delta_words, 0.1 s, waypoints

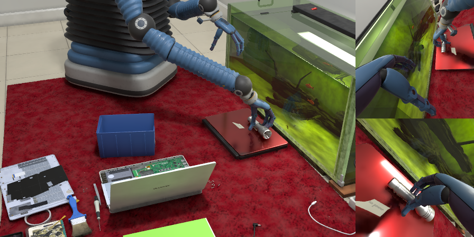R 336 1015 1697, -2 100 -6, 94 4 33, 53, tips 14 8 144, 23 76 143, 7 76 142, -11 76 137. L 213 775 2001, 0 100 0, -89 0 45, 116, tips 15 27 139, 23 -111 142, 6 -111 142, -11 -112 137. Camera 1067, -1 50 87, 100 2 0

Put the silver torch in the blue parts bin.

R right 1 down 4 away 1 cw 1 open 1t500499500 L away 1 tipaway 0
